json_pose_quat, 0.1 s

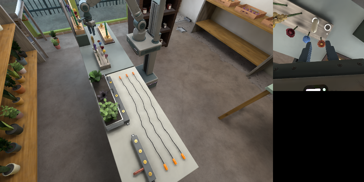R 570 -26 250, 0 -1 -100, 48 -88 0, 34. Base. Camera 712 1116 873, -28 -48 -83, -88 47 4
{"arm": {"position": [0.570, -0.026, 0.250], "rotation": [0.002, 0.969, 0.249, -0.003], "gripper": 0.034}, "base": [0.000, 0.000, 0.000]}

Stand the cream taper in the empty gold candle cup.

{"arm": {"position": [0.588, -0.006, 0.247], "rotation": [0.003, 0.928, 0.372, -0.002]}}
